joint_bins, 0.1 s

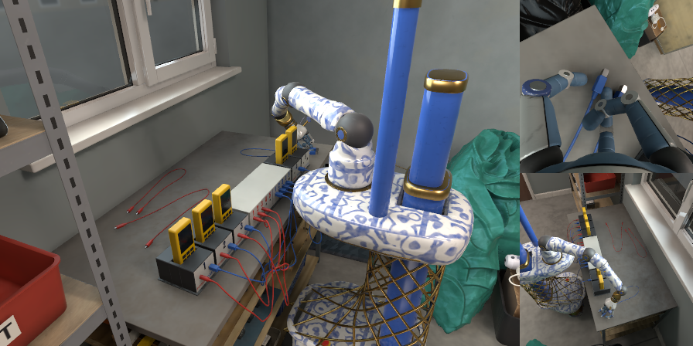R joints 33 79 -26 51 -11 71 -157, 357 -485 773, -60 -25 -76, -47 88 9, 26, tips 0 -39 140, -18 -10 95, -3 2 144. Torso joints 528. Base. Camera -172 1044 1501, 42 -78 -47, -89 -46 -4

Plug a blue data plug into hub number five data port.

129 127 129 128 128 129 126 48 128 128 128 128 128 128 127 128 128 128 128 128 128
